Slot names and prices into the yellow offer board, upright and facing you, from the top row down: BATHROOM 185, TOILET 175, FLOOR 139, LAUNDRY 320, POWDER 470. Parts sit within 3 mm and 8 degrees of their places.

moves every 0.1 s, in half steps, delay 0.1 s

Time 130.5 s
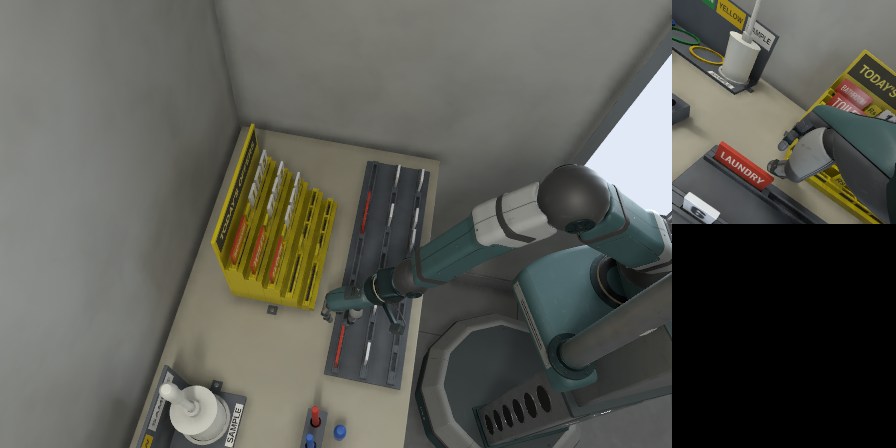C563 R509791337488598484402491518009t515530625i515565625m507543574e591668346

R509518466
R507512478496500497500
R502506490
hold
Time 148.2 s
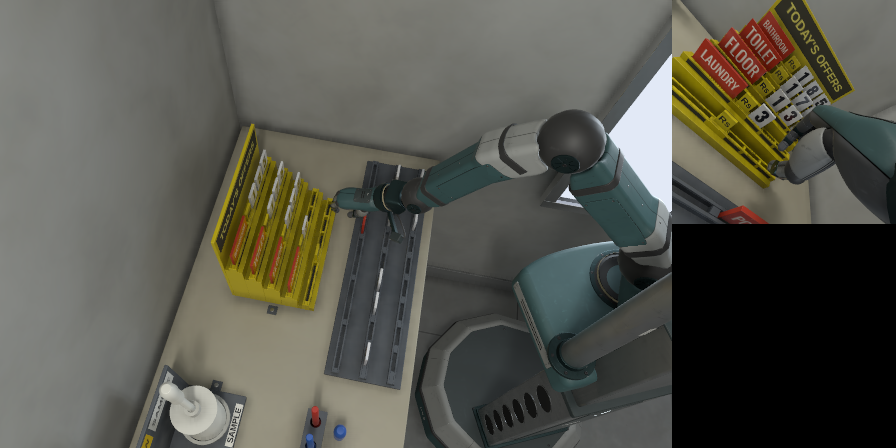C563 R515785406482596523405477523010t515529624i515565625m507543572e597667372

R597522530510500485500
R588524528509500486500
R571524523507500487500
R555524518504502491500
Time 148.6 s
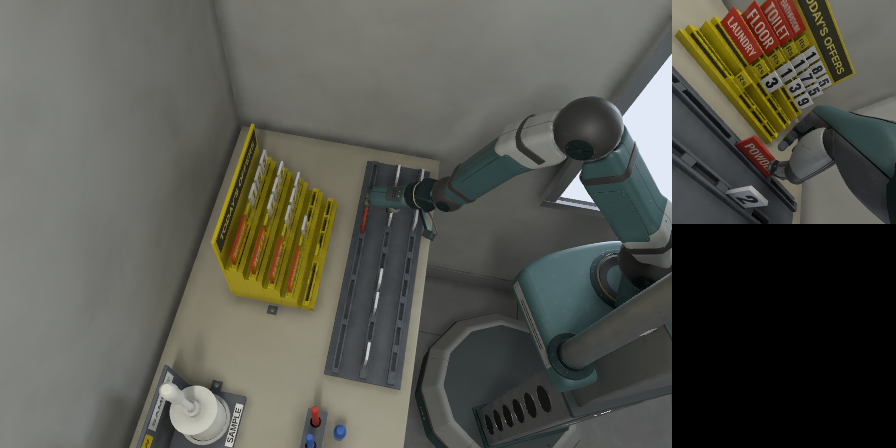C563 R536790411491595530403484521010t515529624i515565625m507543574e602664375

R536520512502502495500
R521514509
R511508503501500497500
hold
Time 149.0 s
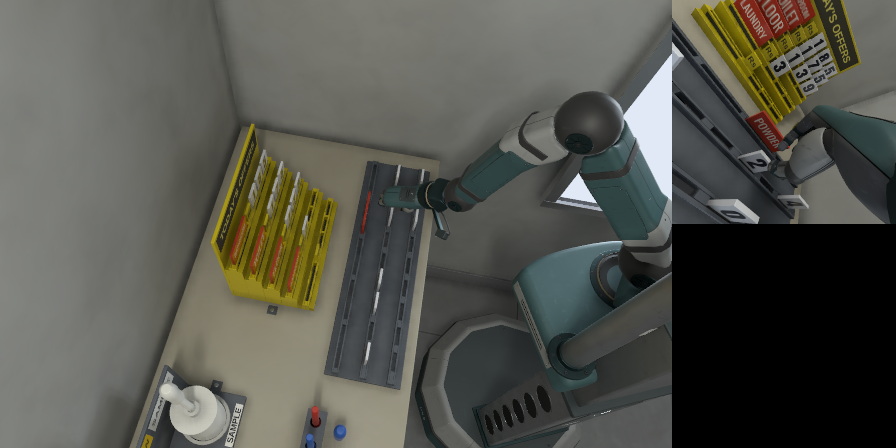C563 R544794414495595532403488521010t515529624i515565625m507543574e603665378

R501500502
hold
hold
hold
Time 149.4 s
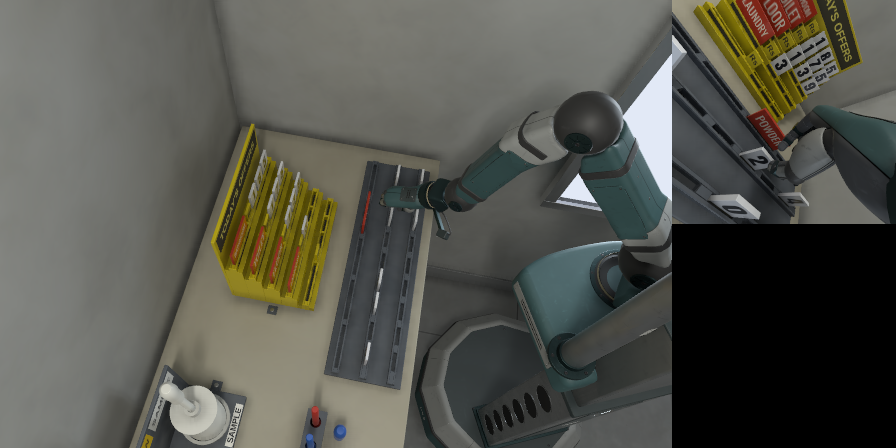C563 R544794414496595532403489521010t515529624i515565625m507543574e603665378

R500508500
R500520500t500504500i500495500
R500530500
R500534500i501494500
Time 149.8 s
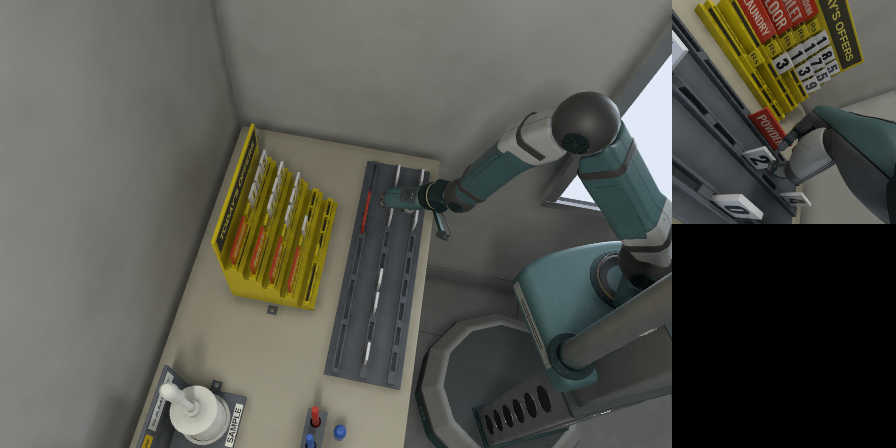C563 R545796414496595532403489521008t515530624i515564626m507543574e602666379

R502528499t500503500i501494500
R500518500t500503500i501494500
R500508500t500503501i501494500
Rt500503500i501494499
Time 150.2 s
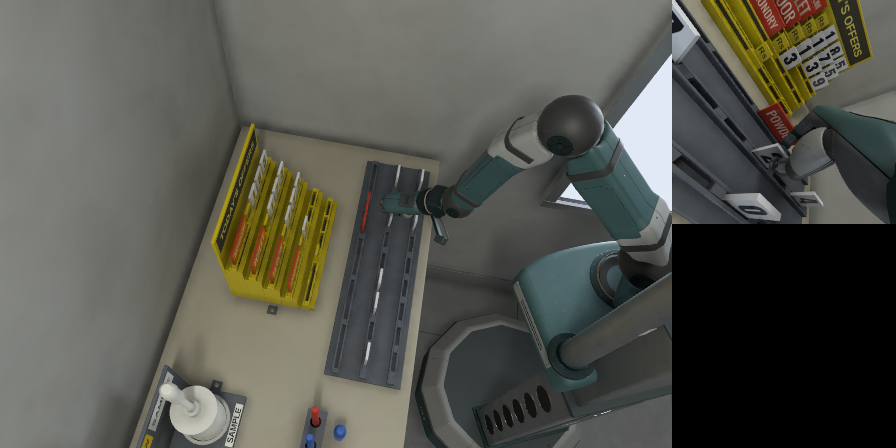C563 R545802414496595532403489521000t515535624i516556626m507543574e598670381

Ri500497499
Rt500504498i500495498
Rt501508497i501492497m500500498
R500498500t501511496i502489496m500500497
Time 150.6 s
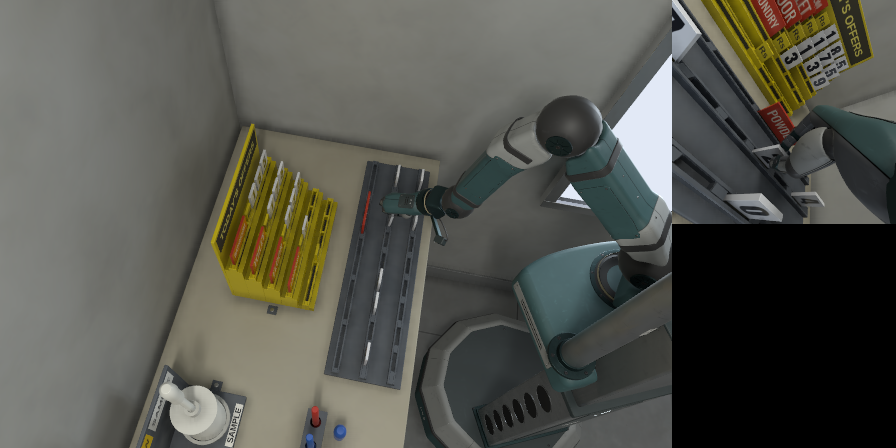C563 R545802414496595532403489521000t515536624i516553626m507543574e598670381

R500486500m500500497
R500472500t501510497m500500497
R500450500m500500497
R497434499501500502500m500500497
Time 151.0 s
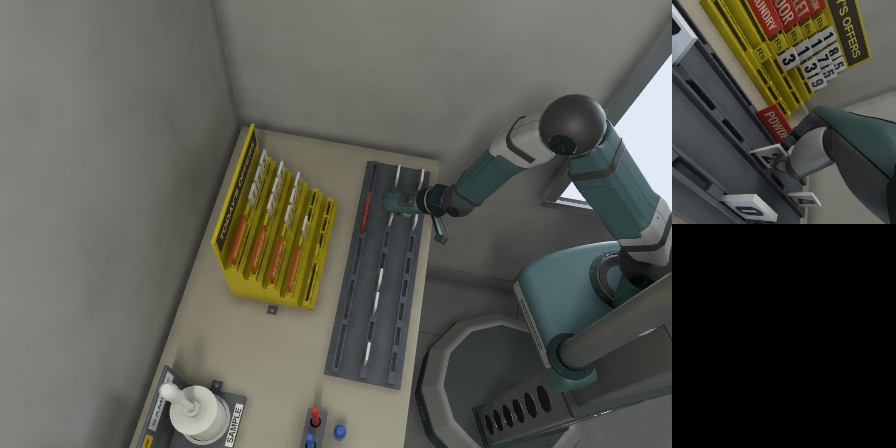C563 R544800414496595532403489521000t515537624i517553625m507543570e600668380

R478424496500500509500
R452426491500500516500m500500497
R421450488501502527500
R399478486500502534500m500500497
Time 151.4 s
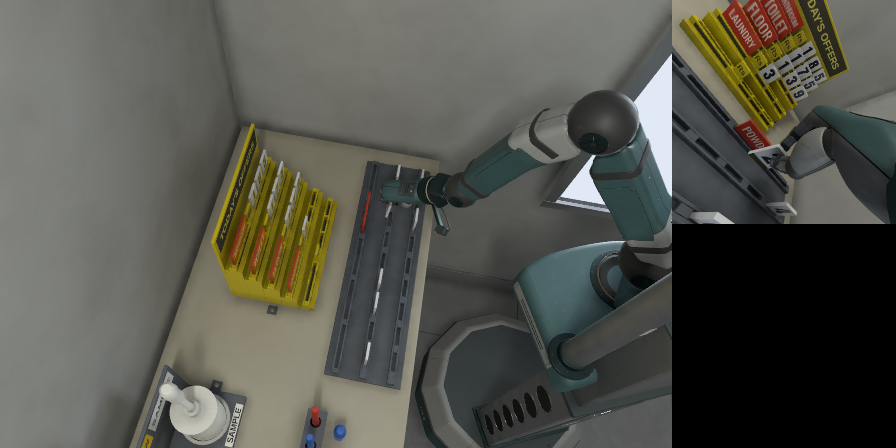C563 R540785413491594532404483521000t515537624i517553625m507543567e606660374

R389496482497500538500
R388498481496500539500
R398500484496500536500m500501499
R408504490496500531500
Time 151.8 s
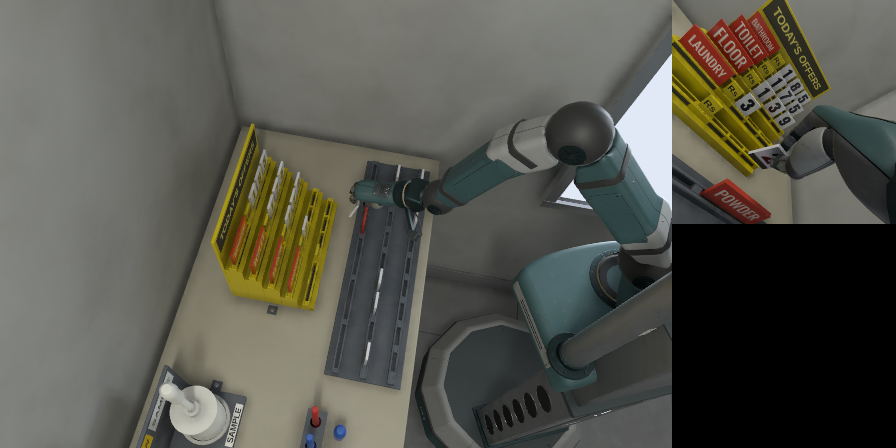C563 R518782410468590531411461522000t515537624i517553625m507543564e598667374

R424508498496500522500
R439510501497500515500
R460508501498500510500
R476508502
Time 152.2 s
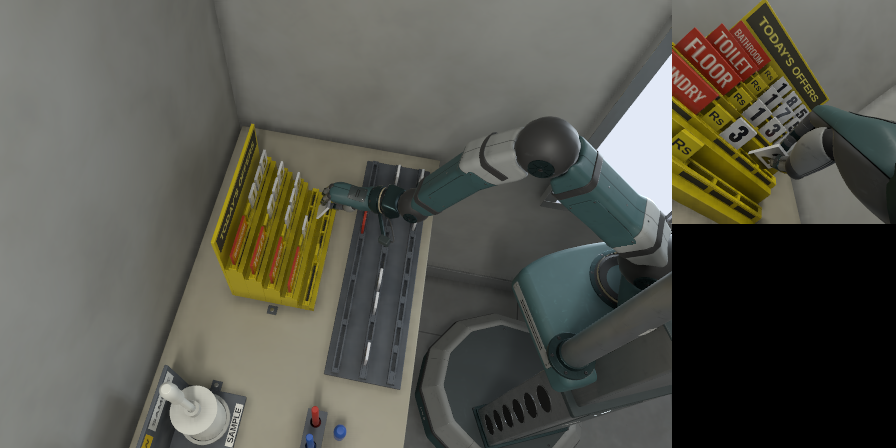C563 R501783410454584529418447524000t515537624i517553625m507544564e589676374

R489506501
R498504501501500502500
hold
R502502499
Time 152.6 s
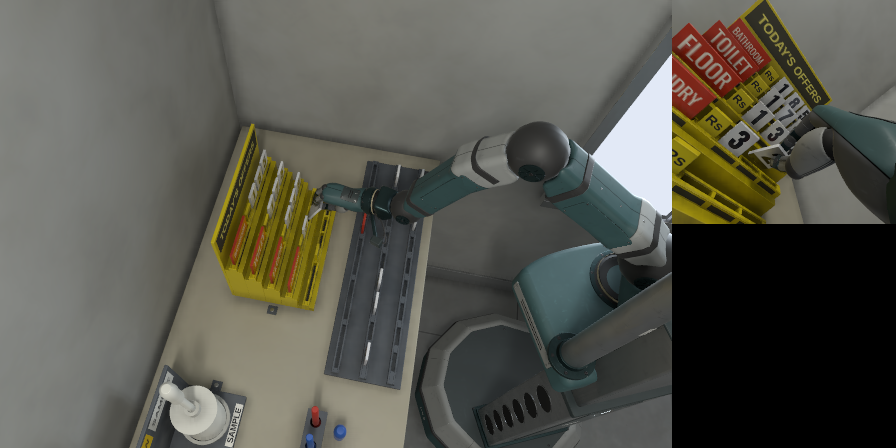C563 R497784410452583528420445524000t515537624i517553625m507544563e588679375

R500502500
hold
hold
hold
R498506501
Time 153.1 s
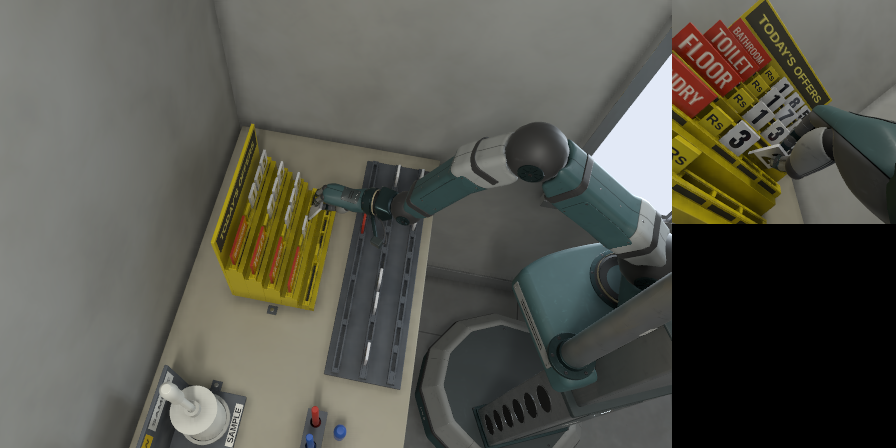C563 R498785410452583529420445524000t515537624i517553625m507544563e587680375

R498512501501500497500
R498514501
R498510501
R500506504
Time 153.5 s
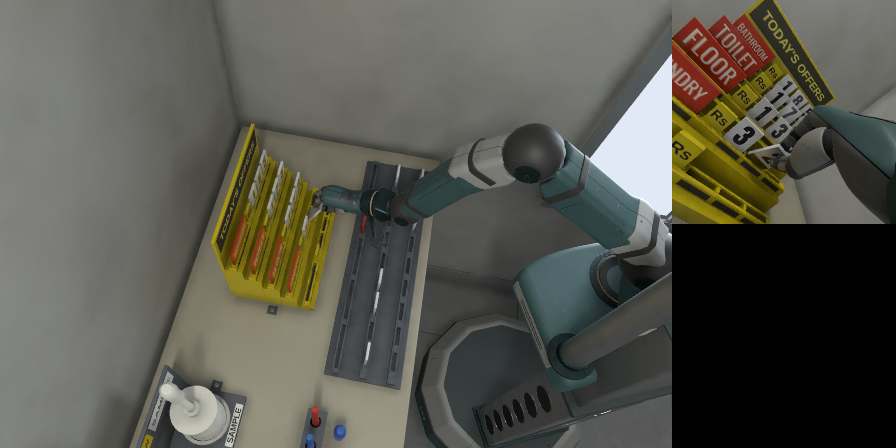C563 R497787410453583529419446523000t515537624i517553625m507544563e587681375

R501504511499502498500
R497502511494502489500
R492500506490500478500
R488498504488500473500
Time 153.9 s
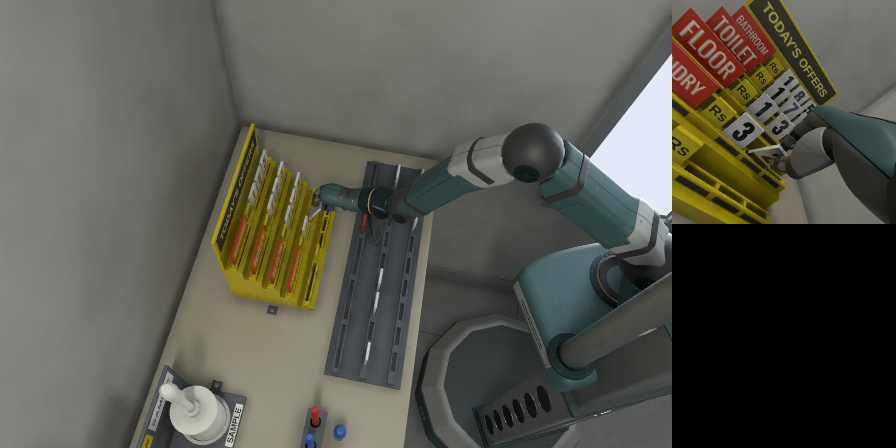C563 R497788412457586527417450525000t515537624i517553625m507544563e586681376

R488496504487500471500
R489498506487500471500
R490498503489500472500
R488502502
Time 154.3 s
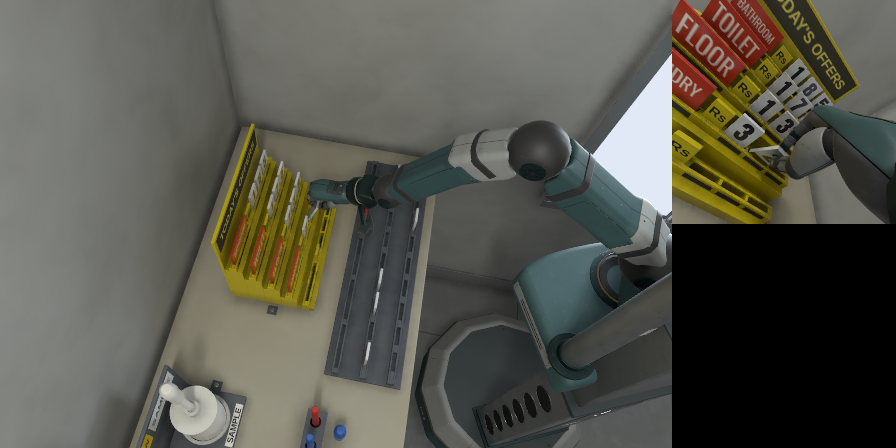C563 R495788412475595519409471529000t515536624i517552625m507544563e588679375

R487504500499500498500
R491506496504498507500
R494506492505498509500
R496504493
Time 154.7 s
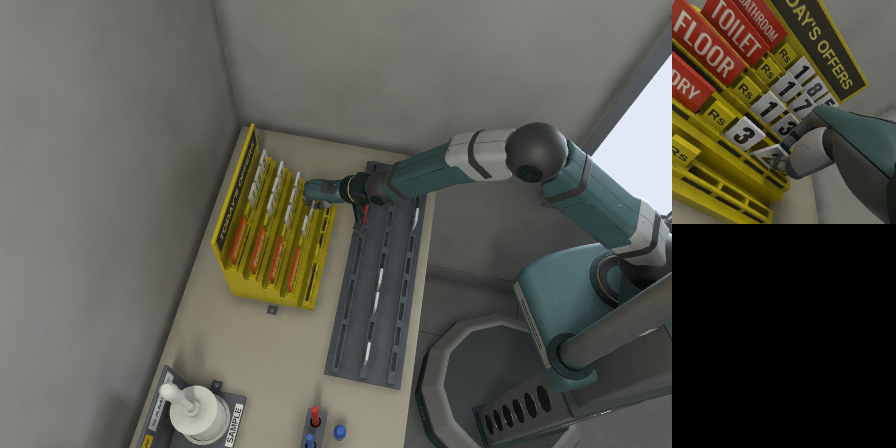C563 R493789412477596518408472528000t515537624i517552625m507544563e587680375

hold
hold
hold
R498504496501500502500
